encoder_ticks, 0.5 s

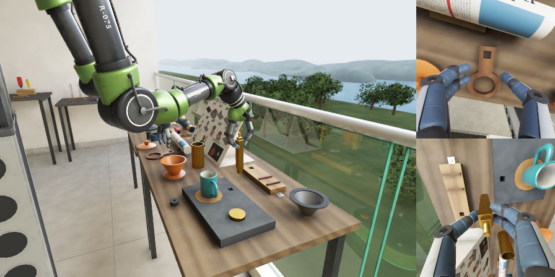R joints -13 6 96 -18 -65 -153, 562 -142 179, 1 0 -100, -98 21 -1, 16, tips 0 -17 145, 12 16 147, -12 17 146. L joints 24 15 65 35 -100 61, 499 338 62, 0 0 -100, -9 -100 0, 53, tips 0 36 146, 12 -34 146, -12 -34 146. Torso joints 817. Base. Camera -18 -744 471, 56 77 -31, 80 -59 -1
1902,2113,3142,1848,1311,311,16,0,-17,145,12,16,147,-12,17,146,2321,2216,2786,2445,915,2740,53,0,36,146,12,-34,146,-12,-34,146,817,0,0,2048

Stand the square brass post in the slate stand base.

1930,1994,3254,1873,1322,273,1,0,3,136,12,-2,139,-12,0,140,2320,2217,2784,2444,916,2740,54,0,36,145,12,-35,146,-12,-35,146,817,0,0,2048
